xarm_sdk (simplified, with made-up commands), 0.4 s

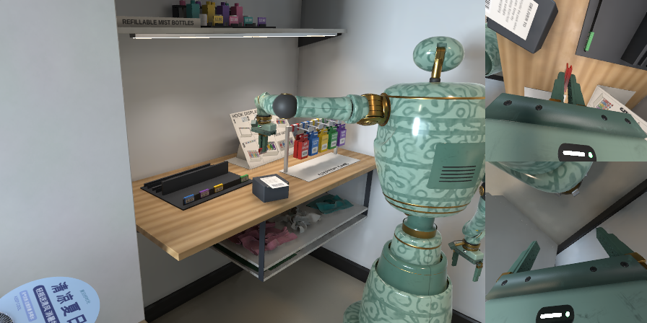R 87 -311 468, 0 0 -100, 98 18 0, 110. L 338 590 989, 1 1 -100, 77 64 1, 9. Base. Camera -1287 834 1500, 94 -9 -33, -9 -100 1
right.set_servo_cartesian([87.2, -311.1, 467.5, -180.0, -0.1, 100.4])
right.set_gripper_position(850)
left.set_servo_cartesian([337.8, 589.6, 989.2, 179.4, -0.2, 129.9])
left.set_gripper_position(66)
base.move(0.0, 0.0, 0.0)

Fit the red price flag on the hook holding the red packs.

right.set_servo_cartesian([87.3, -311.1, 467.4, -180.0, -0.2, 100.4])
left.set_servo_cartesian([368.0, 505.8, 1042.4, 179.5, 0.1, 129.4])
left.set_gripper_position(0)
base.move(0.0, -0.1, 0.0)
